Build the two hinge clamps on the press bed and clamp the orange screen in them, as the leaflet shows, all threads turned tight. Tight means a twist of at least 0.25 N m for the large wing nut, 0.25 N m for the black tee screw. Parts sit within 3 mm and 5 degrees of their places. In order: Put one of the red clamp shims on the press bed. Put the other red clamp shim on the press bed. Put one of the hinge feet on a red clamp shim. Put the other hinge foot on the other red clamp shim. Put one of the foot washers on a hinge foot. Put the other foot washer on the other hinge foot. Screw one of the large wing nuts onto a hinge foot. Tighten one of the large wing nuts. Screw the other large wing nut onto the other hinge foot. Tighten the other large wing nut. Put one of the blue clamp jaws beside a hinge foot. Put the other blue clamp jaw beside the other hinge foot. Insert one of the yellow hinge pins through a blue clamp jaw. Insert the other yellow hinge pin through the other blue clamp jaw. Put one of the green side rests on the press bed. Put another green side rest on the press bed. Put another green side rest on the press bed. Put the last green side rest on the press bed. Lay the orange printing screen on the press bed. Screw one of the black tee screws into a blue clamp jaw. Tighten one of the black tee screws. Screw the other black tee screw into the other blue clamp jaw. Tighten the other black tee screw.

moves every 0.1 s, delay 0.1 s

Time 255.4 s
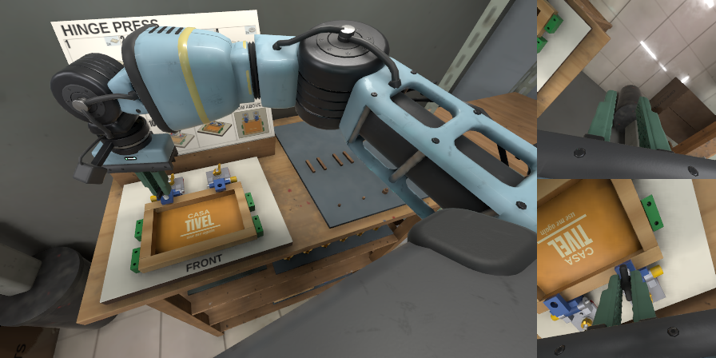C548 R444586316500600500400500493012e520526314 L400547257500600500437500422025e368523194 E474548

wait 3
R500500500500522499500
R500500500500544499500
R500500500500553500500
R500500500501554500500
R499500500501554500500
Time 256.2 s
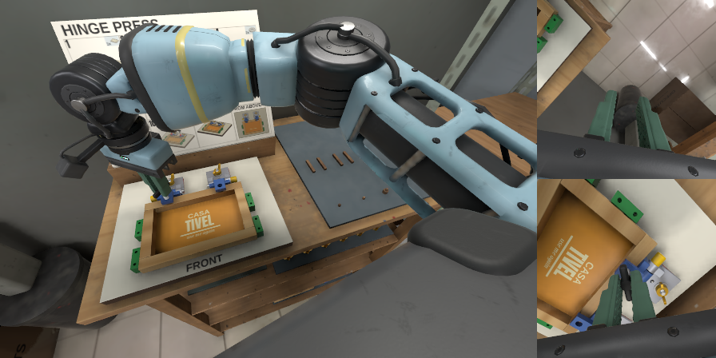C548 R444586316501600500410501543012e520525314 L400547257500600500437500422025e368523194 E474548

R499500500501554500500e499490496
R500500500500555500500
R500500500500554500500
R500500501501555500500
R500500501501554500500
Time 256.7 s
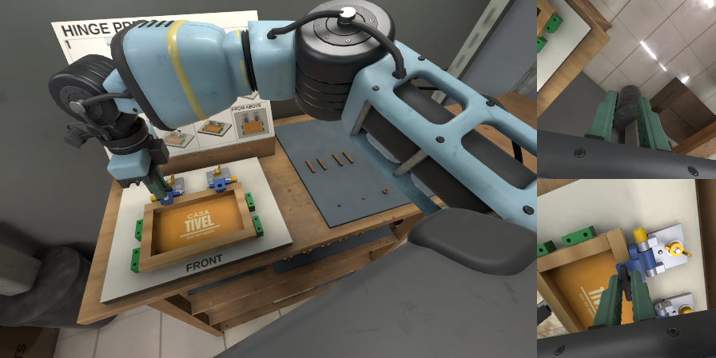C548 R443586316501600500488500599012e519521313 L400548257500600500437500422025e368523194 E474548

R500500501501554500500
R500500501501555500500e498490495
R500500501501555500500
R500500501501554500500
R500500501501554500500
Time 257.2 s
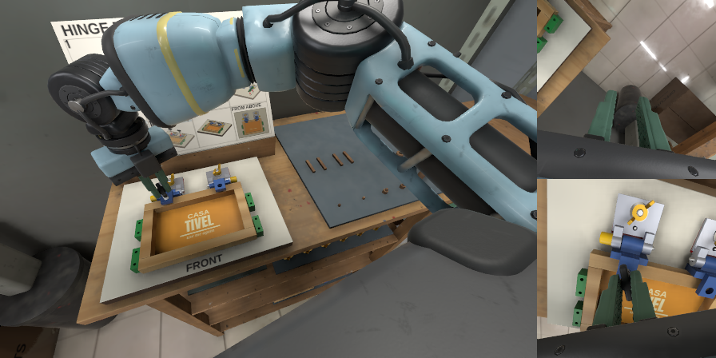C548 R443586316501600500578499563012e518517311 L400547257500600500437500422025e368523194 E474548

R500500501501551500510
R500500501501532500508
R500500501501512500500
hold
R500498499500498500500
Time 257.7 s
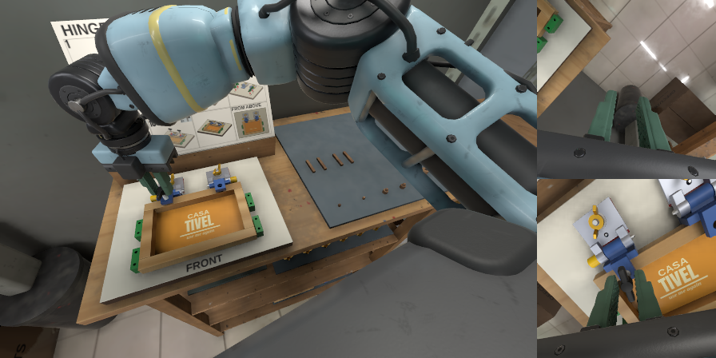C548 R443586316501600500600499499020e518515309 L400547257500600500437500422025e368523194 E474548

R500491499500491500500
R500484500500482500500
R500487500500469500500
R500496500500458499500e500503501
R500501500500452499500e500505502
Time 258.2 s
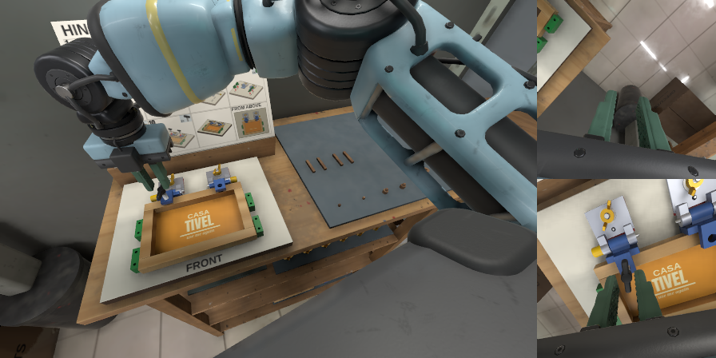C548 R443581316501600500597499525020e518514309 L400547257500600500437500422025e368523194 E474548

R500500500499450500500
R500500500499451500500
R500501500500451500500
R500500500500451500500
R500500500500451500500
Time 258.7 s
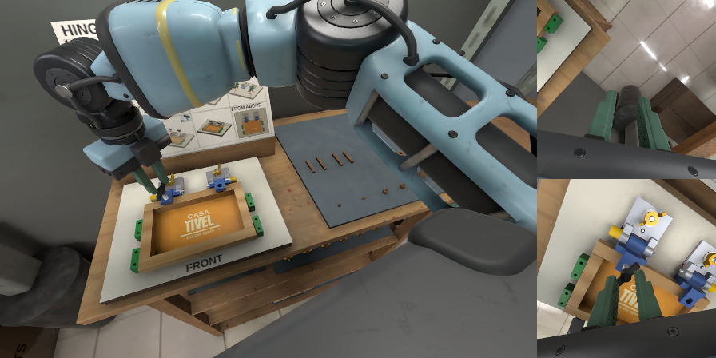C548 R443581316501600500540499592020e519518311 L400547257500600500437500422025e368523194 E474548

R500500500500451500500
R500500500499451500500e500505502
R500500500499451500500
R500500500500451500500
R500501500500451500500
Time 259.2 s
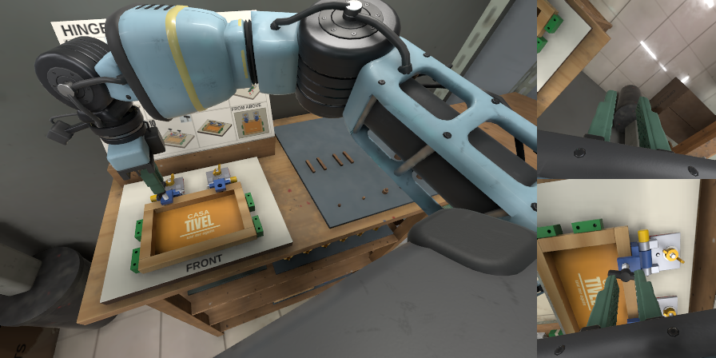C548 R443581316501600500451501587020e519521313 L400547257500600500437500422025e368523194 E474548

R500500500500450499500
R500500500500451500500
R499502499500453500500
R500509500500463500500e498505501
R500516500500475500500
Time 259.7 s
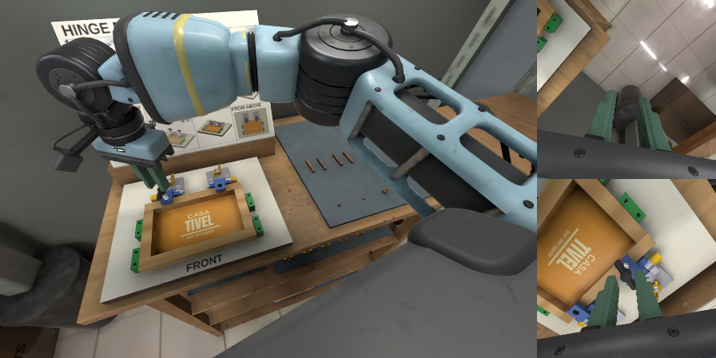C548 R443582316501600500401501516020e519525314 L400548257500600500437500422025e368523194 E474548

R500513500500487500500
hold
hold
hold
R500500500500500500480
hold
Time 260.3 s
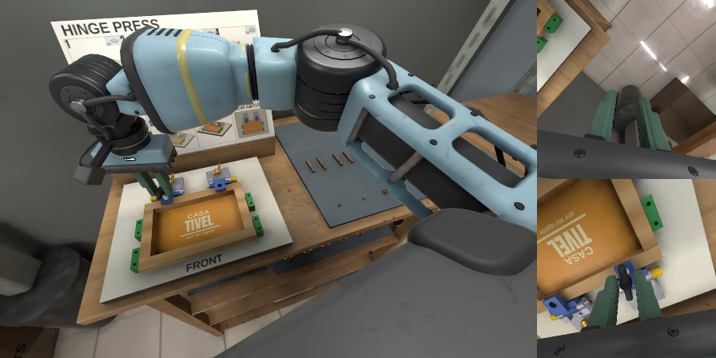C548 R443586316501600500400501492020e519527314 L400547257500600500437500422025e368523194 E474548

hold
hold
R500500500500513500500
R500500500500534500500
R500500500500549500500
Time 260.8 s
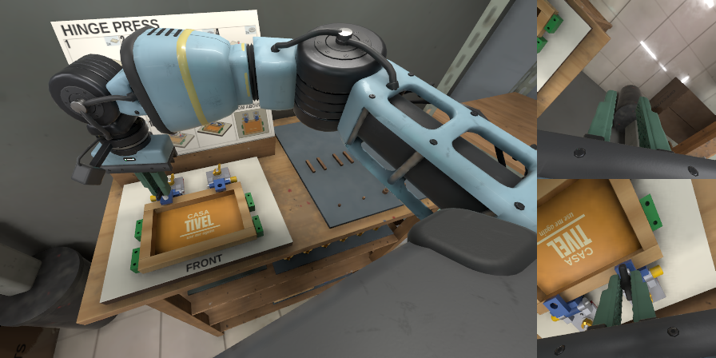C548 R443586316501600500400501499012e519527314 L400547257500600500437500422025e368523194 E474548

R500500500500554500500
R500500500500554500500
R500500501500554500500e499491497
R500500501500555500500
R500500501500555500500
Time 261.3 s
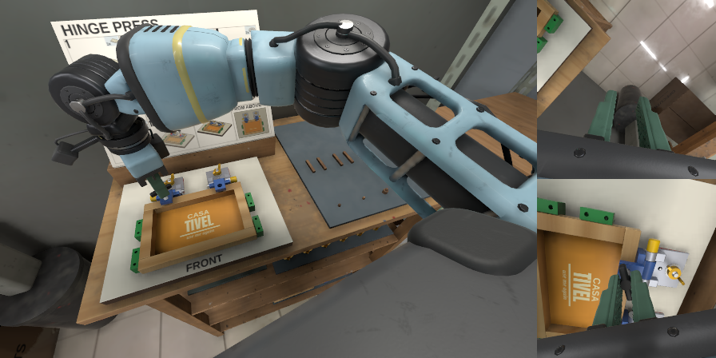C548 R443586316501600500442501581012e519524313 L400547257500600500437500422025e368523194 E474548

R500500501501554500500
R500500501501554500500
R500500501501554500500
R500500501501555500500
R500500501501554500500e499488495
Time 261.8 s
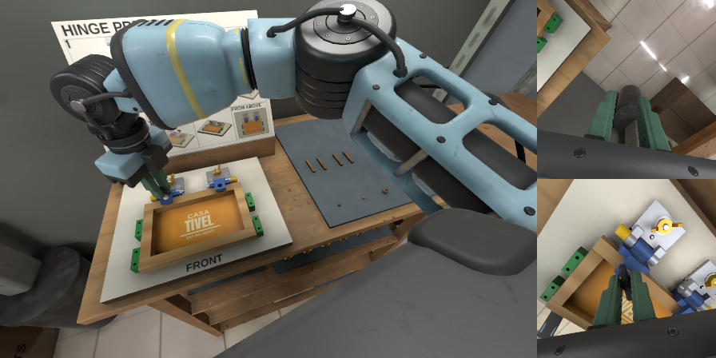C548 R443586316501600499538500592012e519521312 L400547257500600500437500422025e368523194 E474548

R500500501501554500500
R500500501501555500500
R501500501501555500500
R501500501501542500510
R500500501500521500508
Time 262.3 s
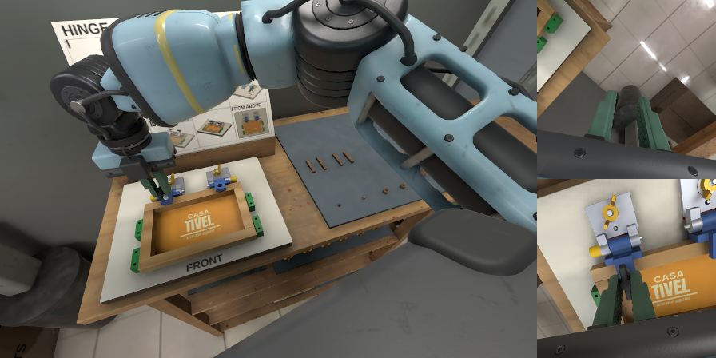C548 R443586316501600499599499517012e518516310 L400547257500600500437500422025e368523194 E474548

R500500500
hold
R500495499500495499500
R500486500500488499500
R500484500500476500500
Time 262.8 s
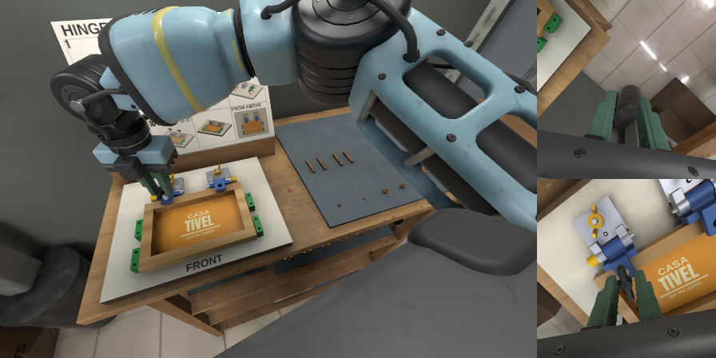C548 R444585316501600499600499501020e518515310 L400547257500600500437500422025e368523194 E474548

R500491500500462501500
R500499500500453500500
R500501500500451500500
R500501500500450500500
R500500500500451500500
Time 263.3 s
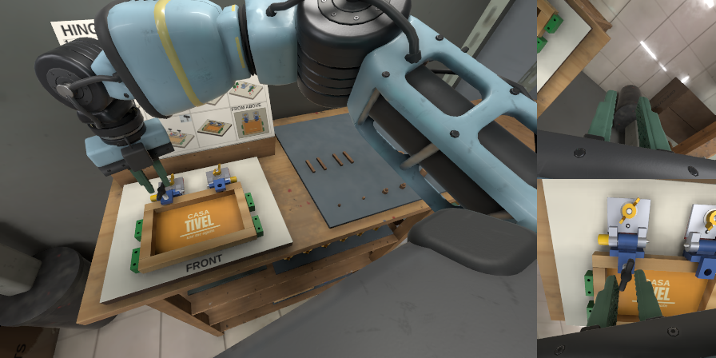C548 R443581316501600500576499564020e519517311 L400547257500600500437500422025e368523194 E474548

R500500500500451500500e500505502
R500500500500451500500
R500500500500451500500
R500500500499451500500
R500500500499450500500
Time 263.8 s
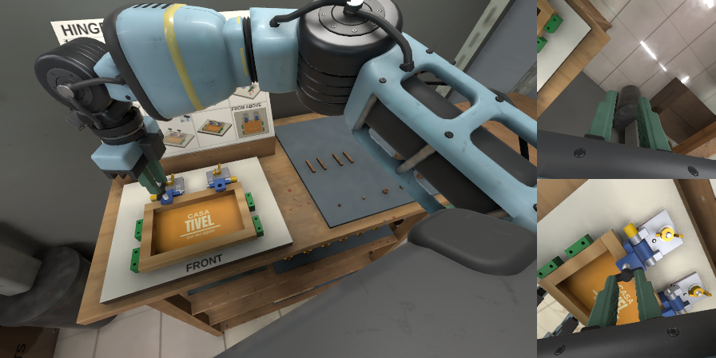C548 R443581316501600500496500600020e519520312 L400547257500600500437500422025e368523194 E474548

R500500500500451500500
R500500500500451500500e499504501
R500500500500450500500
R500500500500450500500
R500501500500451500500
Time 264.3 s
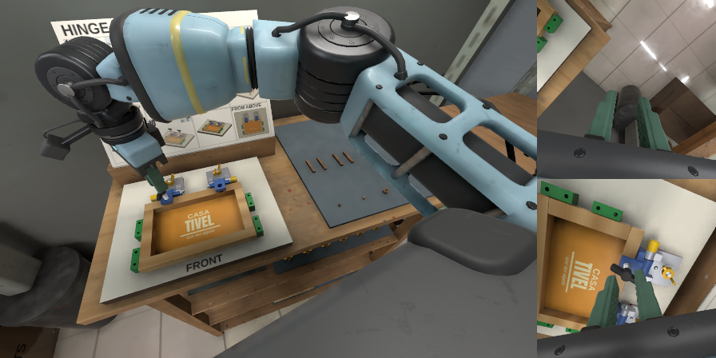C548 R443581316501600500418501557020e519523314 L400547257500600500437500422025e368523194 E474548

R500505500500458500500
R500514500499469500500
R500515500499482500500
R500508500500492500500
hold
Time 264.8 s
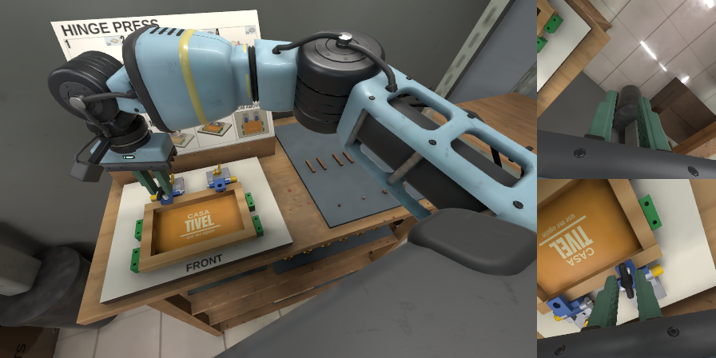C548 R444586316501600499400501494020e520528315 L400547257500600500437500422025e368523194 E474548

hold
hold
R500500500500501500480
hold
hold
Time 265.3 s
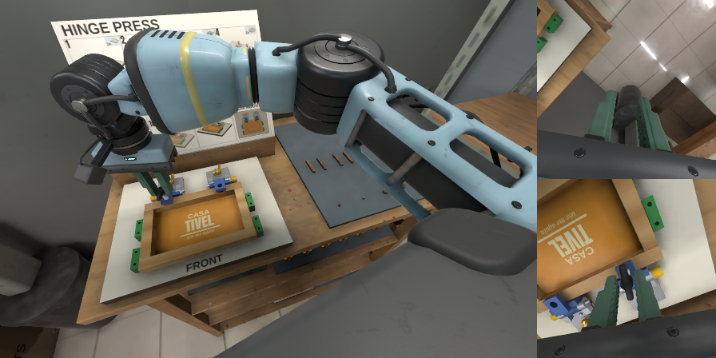C548 R443586316501600500400501492013e520528315 L400547257500600500437500422025e368523194 E474548

hold
R500500500500512500500e500496498
R500501500500533500500
R500501500500549500500
R500501500500554500500
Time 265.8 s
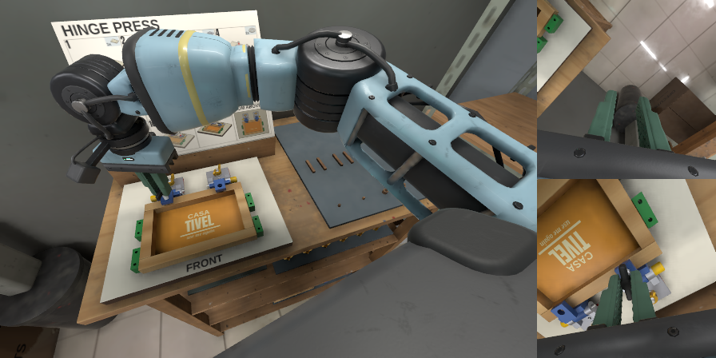C548 R443586316501600500401501515012e519527315 L400548257500600500437500422025e368523194 E474548

R500501500500554500500
R500501500500555500500e499493498
R500501500500554500500
R500501500500554499500
R500501500500554499500
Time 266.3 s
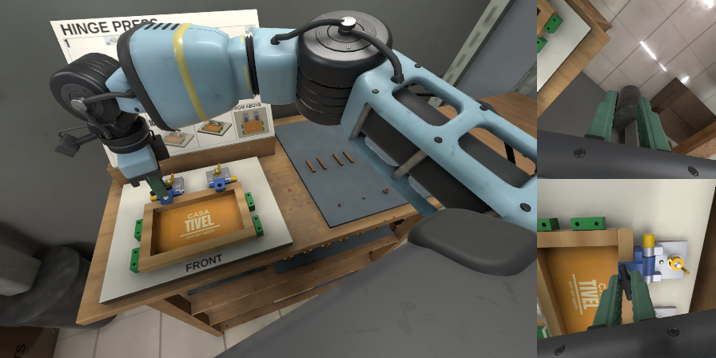C548 R443585316501600499459501591012e519524314 L400547257500600500437500422025e368523194 E474548

R500501500501555500500
R500501500501555500500e499489496
R500501500500555500500
R500501500500554500500
R500501500500554500500
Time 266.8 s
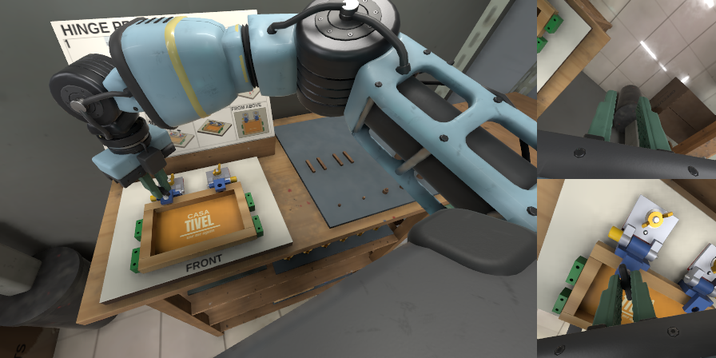C548 R443586316501600500556500583012e519520312 L400547257500600500437500422025e368523194 E474548

R500501500500554499500
R500501500500555499500
R500501501500543500510
R500500501500521500508
hold
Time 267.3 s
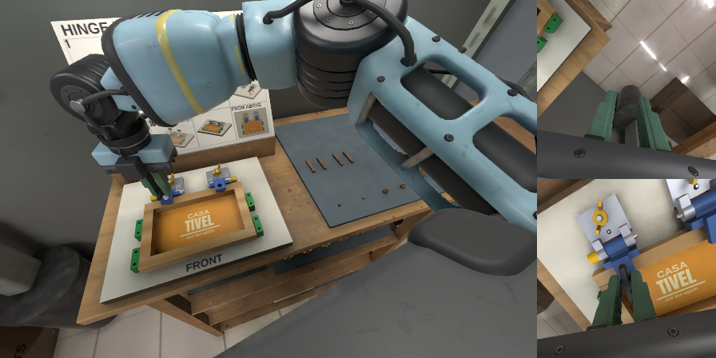C548 R443586316501600499600499503019e518516311 L400547257500600500437500422025e368523194 E474548

hold
R500495500501495500500
R500486500501487500500
R500485500500476500500
R499492500499462500500
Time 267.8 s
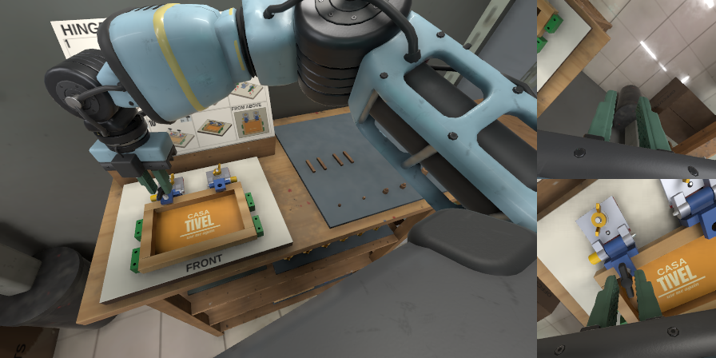C548 R444583316501600500600499507020e519515310 L400547257500600500437500422025e368523194 E474548

R500499500499453499500
R500500500500451500500e500504502
R500500499500451500500
R500500499500450500500
R500501500500450500500
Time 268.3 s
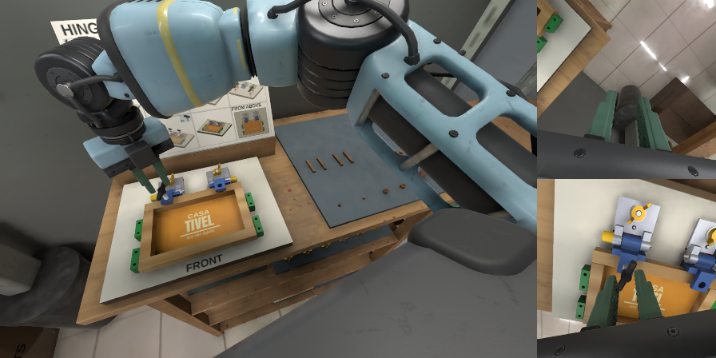C548 R443581316501600500564499577020e519518311 L400547257500600500437500422025e368523194 E474548

R500500501500451500500
R500500500500451500500
R500500500499451500500
R500500500499451500500
R500500500500451500500
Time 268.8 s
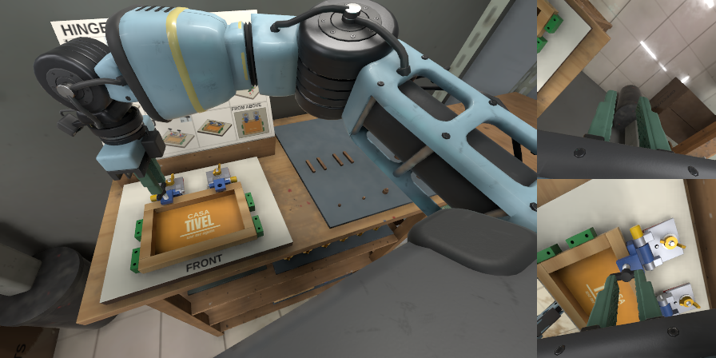C548 R443581316501600500477501597020e519522313 L400547257500600500437500422025e368523194 E474548

R500500499500450500500e501503501
R500501499500450500500
R500500500500450500500
R500500500500451500500
R500505500499457500500
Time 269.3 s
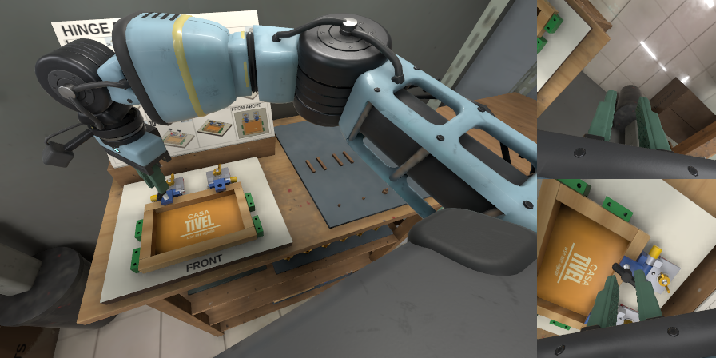C548 R443581316501600500409501541020e519525314 L400548257500600500437500422025e368523194 E474548

R500514500499469500500
R500516501500482500500
R500508500
hold
R500500500500500500500
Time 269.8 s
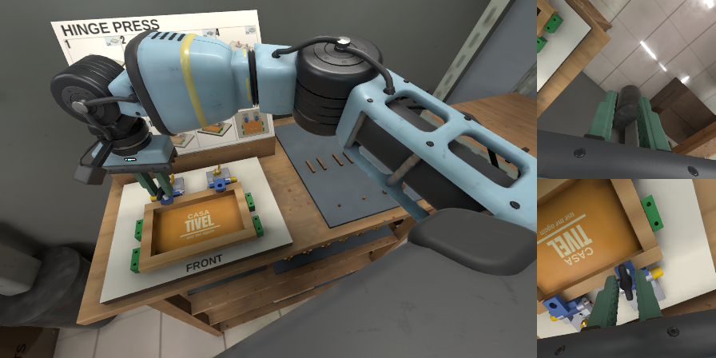C548 R443586316501600500400501493020e519529315 L400548257500600500437500422025e368523194 E474548

R500500500
hold
R500500500500500500480
hold
hold
hold
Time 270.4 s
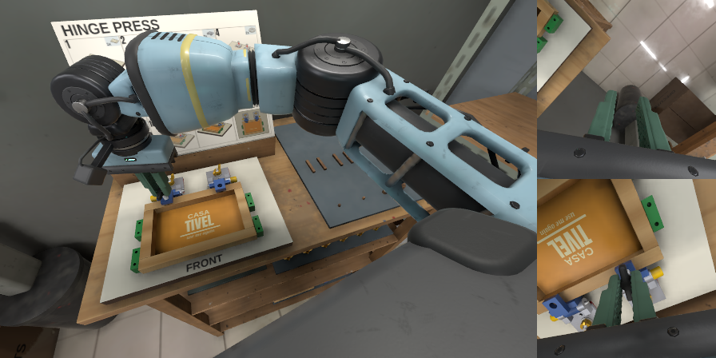C548 R443586316501600500400501492012e519529315 L400547257500600500437500422025e368523194 E474548

R500500500500512500500
R500500500500534500500e499494499
R500500500500549500500
R500500500500554500500
R500500500501554500500
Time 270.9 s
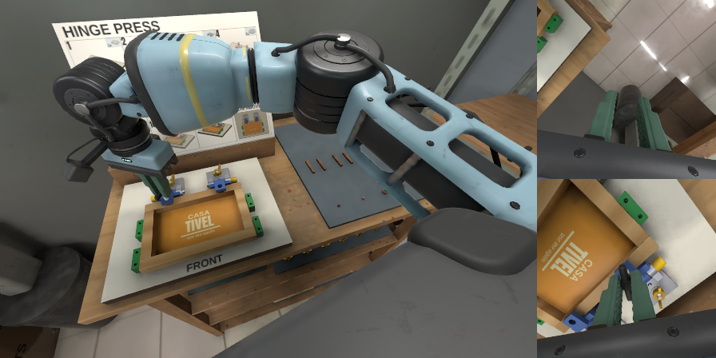C548 R443587316501600499406501534012e519528315 L400548257500600500437500422025e368523194 E474548

R500500500500554500500
R500500501500554500500e498491497
R500500501500555500500
R500500501501555499500
R500500501501554499500
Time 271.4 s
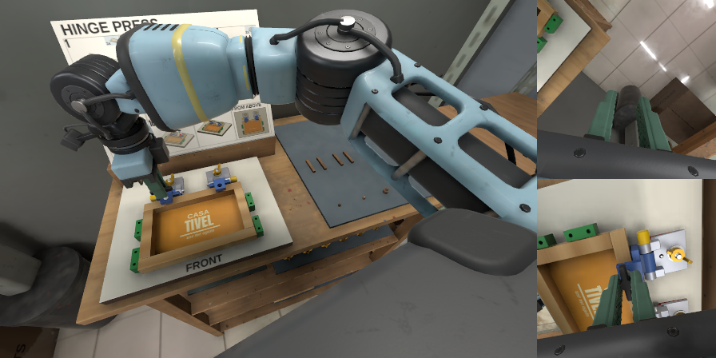C548 R443586316501600499479501598012e519523314 L400547257500600500437500422025e368523194 E474548

R500500501500554500500
R500500501501555500500
R500500501501555500500
R500500501501554500500
R500500501500555500500
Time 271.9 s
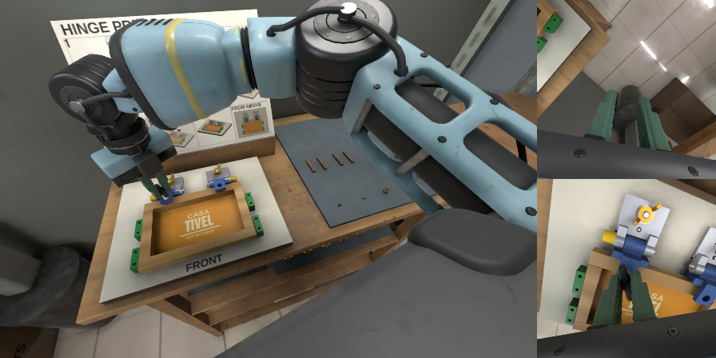C548 R443586316501600500571500570012e519521312 L400547257500600500437500422025e368523194 E474548

R500500501500555500500e498489495
R500500501501543500510
R500500500501521500508
hold
hold
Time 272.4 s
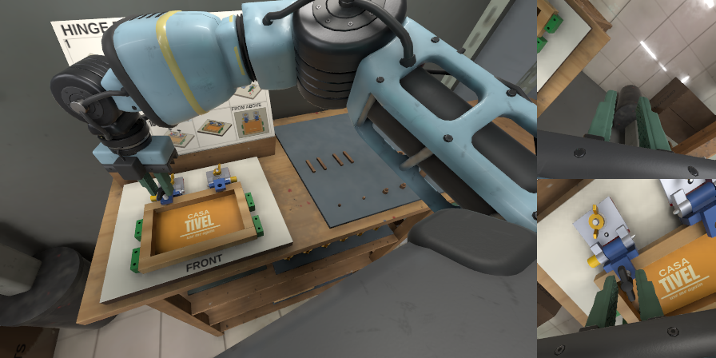C548 R443586316501600500600499498020e518517311 L400547257500600500437500422025e368523194 E474548

R500495500500495500500
R500486500500488500500
R500485500500476500500
R500492500500462500500
R500499500500453499500
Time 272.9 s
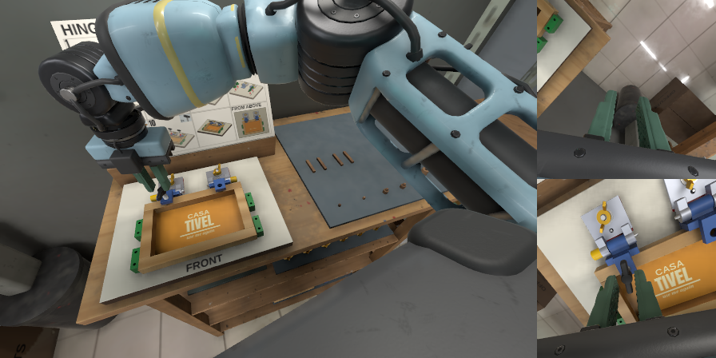C548 R443582316501600500599499517020e519516310 L400547257500600500437500422025e368523194 E474548

R500500501500450500500
R500500500500450500500
R501500500500451500500
R500500499500451500500
R500501500499450500500e499503501
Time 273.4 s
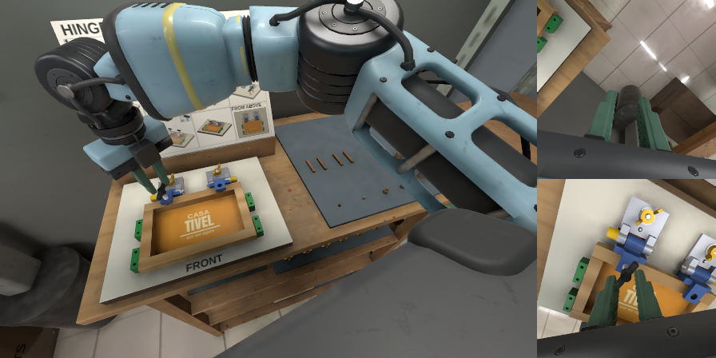C548 R444581316501600500548499588020e519520312 L400547257500600500437500422025e368523194 E474548

R500500500500450500500
R500500500500450500500
R500500499500450500500
R500500500500450500500
R500500500500450500500
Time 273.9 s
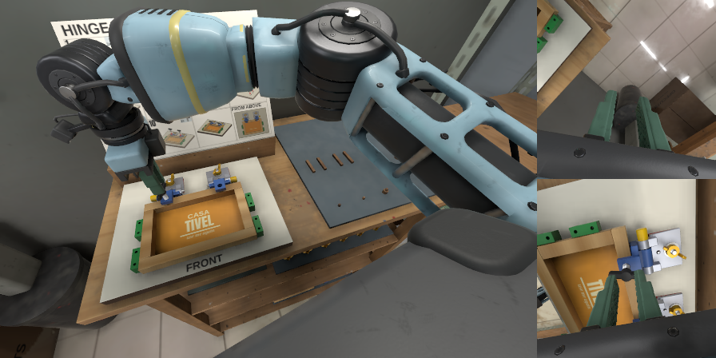C548 R443582316501600500459500591020e520523313 L400547257500600500437500422025e368523194 E474548

R500500500500451500500
R500500500499451500500
R500500500500450500500
R500505500500457500500
R500514500500469500500
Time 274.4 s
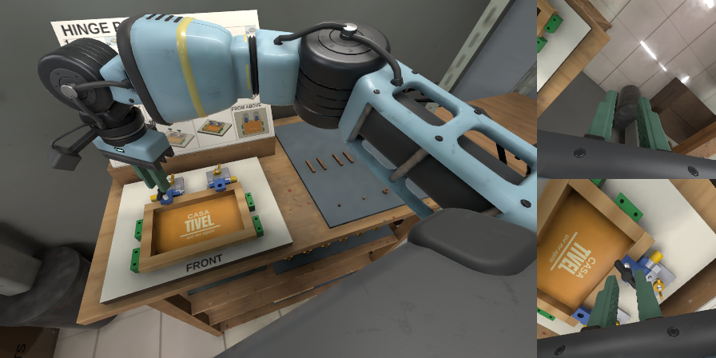C548 R443581316501600500403501522020e520526314 L400547257500600500437500422025e368523194 E474548

R500516500500482500500
R500509500
hold
hold
R500500500500500499480
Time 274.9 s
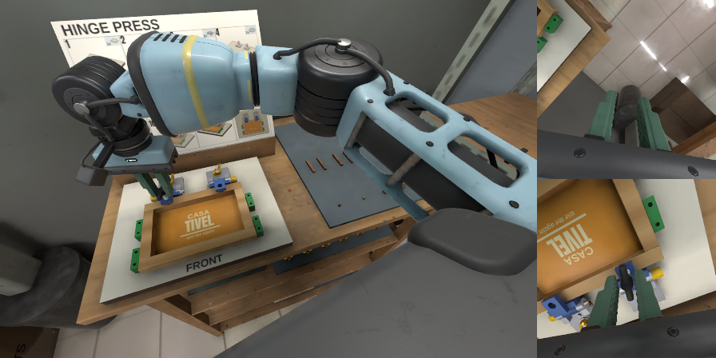C548 R443586316501600500400501491020e520530315 L400547257500600500437500422025e368523194 E474548

hold
R500500500500500500500
hold
R500500500500504500500
R500500500500523500500
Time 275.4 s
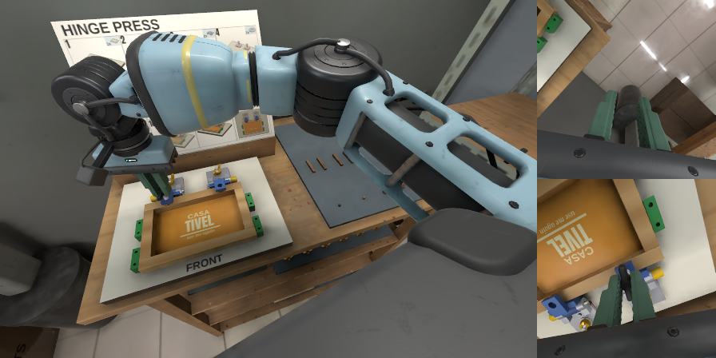C548 R444586316501600500400501492012e520529315 L400547257500600500437500422025e368523194 E474548

R500500500500543500500e500493499
R500500500500552500500
R500500500500554500500
R500500500501555500500
R500500500501555500500
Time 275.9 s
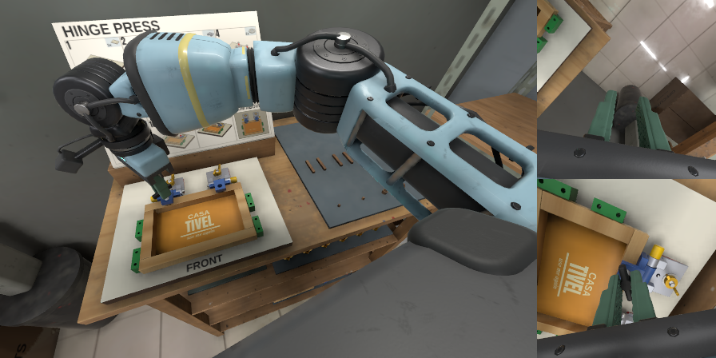C548 R443587316501600499426501568012e519528315 L400548257500600500437500422025e368523194 E474548

R500500500500554500500
R500500500500554500500e499493498
R500500500501554500500
R500500501501555500500
R500500501500555500500
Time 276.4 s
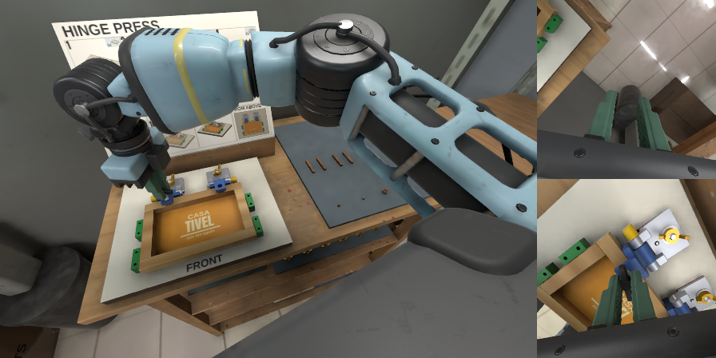C548 R443587316501600500518500598012e519525314 L400548257500600500437500422025e368523194 E474548

R500500501500555500500e497490496
R500500501501555500500
R500500501501554500500
R500500501501555500500
R500500501500551499510
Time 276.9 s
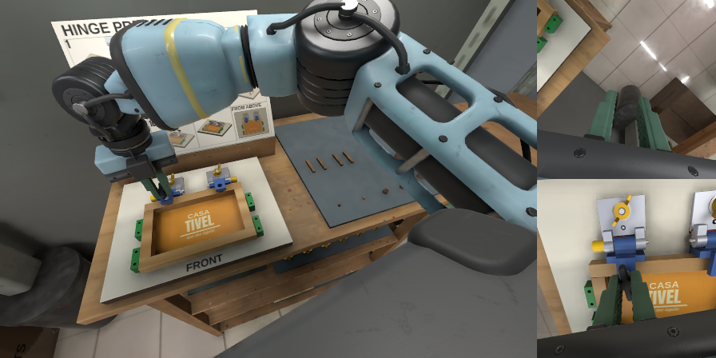C548 R443587316501600500593500536012e519520312 L400547257500600500437500422025e368523194 E474548

R500500501500532499508
hold
R500500499501502500500
R500498499501499500500
R500490500500492500500
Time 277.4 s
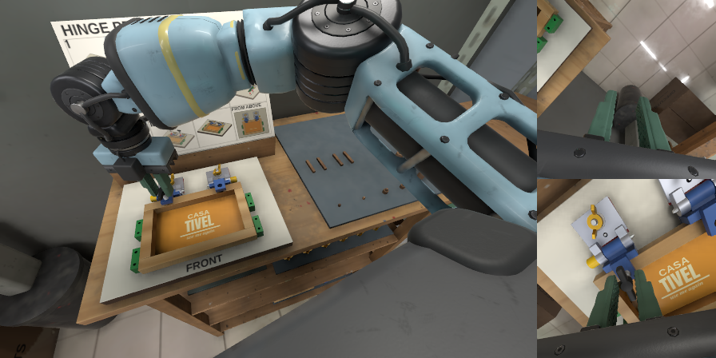C548 R443587316501600500600499498020e518518311 L400547257500600500437500422025e368523194 E474548

R500484500500482500500
R500488500500468500500
R500496500499457500500
R500500500499451500500
R500500500500450500500
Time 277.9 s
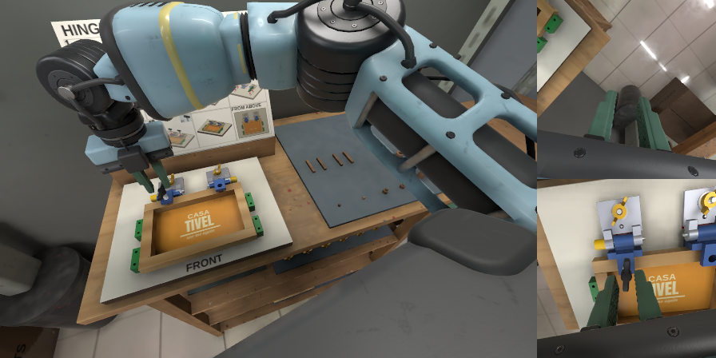C548 R443582316501600500587499549020e519518312 L400547257500600500437500422025e368523194 E474548

R500500500500450500500
R500500500500451500500
R500500500500451500500e502502501
R500501500500450500500
R500500500500450500500
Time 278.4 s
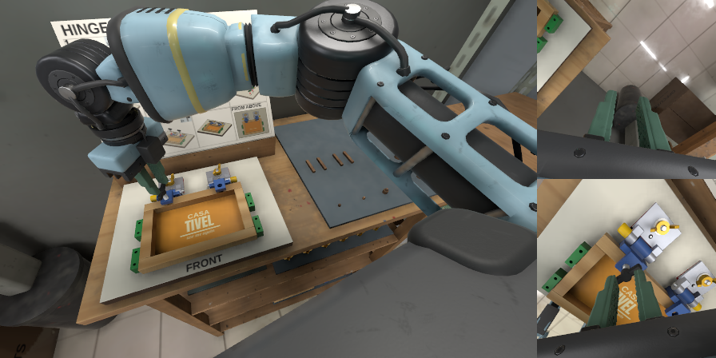C548 R443582316501600500513500599020e519521313 L400547257500600500437500422025e368523194 E474548

R500500500499450500500
R500500500499450500500
R500500500500451500500
R500500499500450500500
R500500500500450500500
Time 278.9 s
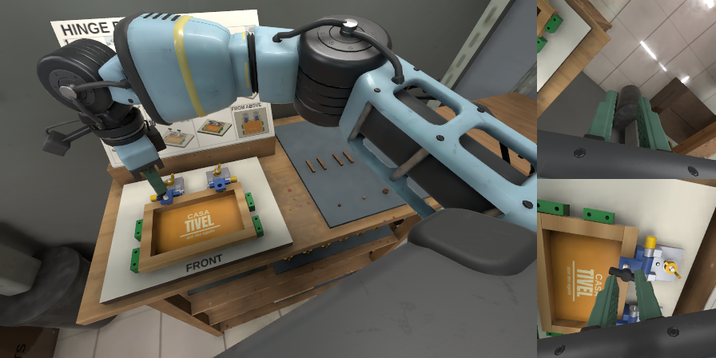C548 R443582316501600500429501570020e520525314 L400547257500600500437500422025e368523194 E474548

R500500500500450500500
R500502500500452500500
R500509500500463500500e500505501
R500516500500476500500e500506501
R500513500500488500500
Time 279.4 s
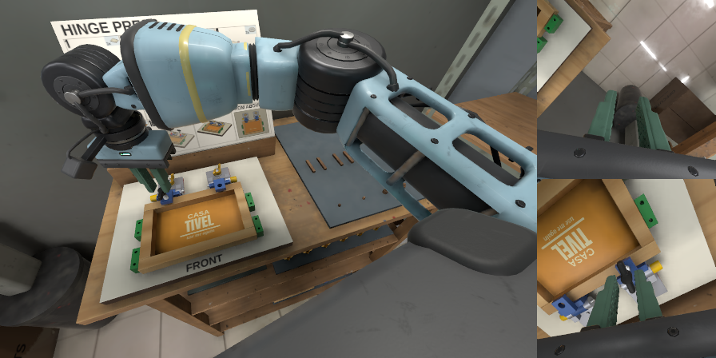C548 R443584316501600500400501497020e520528315 L400547257500600500437500422025e368523194 E474548

hold
hold
hold
R500500500500500500480
hold
hold
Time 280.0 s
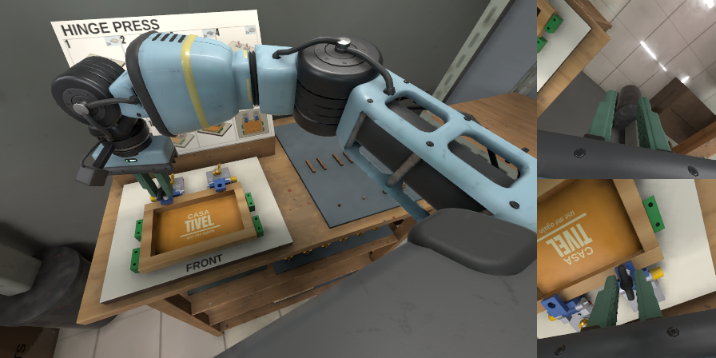C548 R443587316501600500400501491017e520529315 L400547257500600500437500422025e368523194 E474548

hold
R500500500500512500500
R500500500500534500500
R500500500500549500500
R500500500500554500500
